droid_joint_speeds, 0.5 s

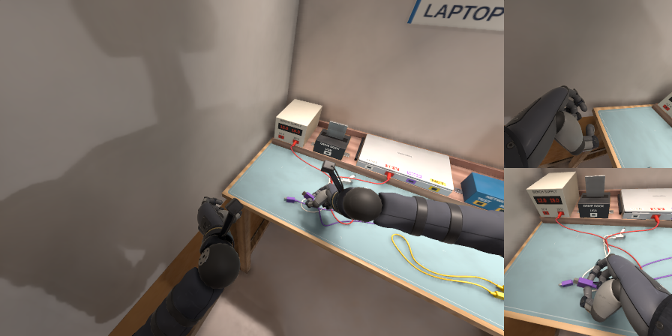R joints 70 56 -93 120 -149 60 -47, 533 -163 884, 22 57 -79, 78 -59 -21, 0, tips 18 37 106, 19 59 107, 6 45 63, -10 43 56, -22 42 51. L joints 4 9 -44 131 -44 -89 113, 471 81 933, 73 -37 -58, -47 -88 -3, 16, tips 17 -26 106, 17 -69 108, 6 -44 74, -10 -40 66, -21 -39 60. Torso joints 687. Base. Camera 133 3 1403, 72 2 -69, 3 -100 0

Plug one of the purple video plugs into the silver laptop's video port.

[-0.11, 0.39, 0.13, 0.12, 0.32, -0.26, 0.31, 1.00, 0.000, 0.000, 0.000, 0.000, 0.000, 0.000, 0.000, 0.000, 0.000, 0.000, 0.000, 0.000, 0.000, 0.000, 0.000, 0.00, 0.00, 0.00, 0.00, 0.00, 0.00, 0.00, 0.83, 0.000, 0.000, 0.000, 0.000, 0.000, 0.000, 0.000, 0.000, 0.000, 0.000, 0.000, 0.000, 0.000, 0.000, 0.000, 0.000, 0.000, 0.000, 0.000]
